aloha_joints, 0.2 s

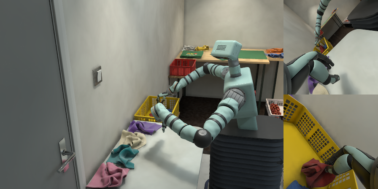R joints 68 75 -79 87 41 -20 67, 642 -352 111, 25 5 -97, 95 18 26, 1, tips 9 29 105, 19 40 105, 4 45 106. L joints 39 67 -17 107 133 -90 -24, 468 246 213, 1 -10 -100, -9 99 -10, 29, tips 13 -19 105, 18 -60 105, 3 -60 105. Torso joints 162. Base. Camera 143 1666 997, 29 -89 -36, -96 -29 -3
[0.685, 1.177, -0.294, 1.867, 2.317, -1.578, -0.419, 0.35, 0.013, -0.019, 0.105, 0.018, -0.060, 0.105, 0.003, -0.060, 0.105, 1.193, 1.313, -1.387, 1.525, 0.714, -0.346, 1.165, 0.01, 0.009, 0.029, 0.105, 0.019, 0.040, 0.105, 0.004, 0.045, 0.106, 0.162, 0.000, 0.000, 0.000]

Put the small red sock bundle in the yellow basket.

[0.685, 1.177, -0.294, 1.867, 2.317, -1.578, -0.419, 0.35, 0.013, -0.018, 0.104, 0.018, -0.060, 0.105, 0.003, -0.060, 0.105, 1.254, 1.271, -1.459, 1.451, 0.773, -0.289, 1.092, 0.00, 0.015, 0.053, 0.096, 0.017, 0.028, 0.099, 0.004, 0.035, 0.101, 0.162, 0.000, 0.000, 0.000]
